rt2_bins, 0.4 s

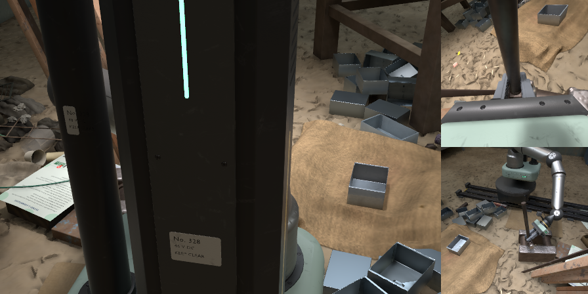R 658 270 231, 58 -61 -54, -79 -57 -21, 21. Base. Camera -545 -113 951, 84 20 -51, 23 -97 -2

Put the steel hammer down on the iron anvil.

0 123 124 127 171 121 89 255 128 128 128
